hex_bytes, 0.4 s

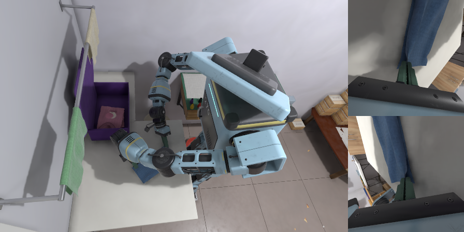R 103 1117 546, 33 71 -63, -44 70 56, 2. L -64 1115 409, 39 84 -37, 54 -54 -65, 2. Base. Camera 1139, 11 82 56, 99 -13 0

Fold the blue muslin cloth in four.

7FF8207E37DB80F7EBFA37FD7E37DC820807807FB4800800800
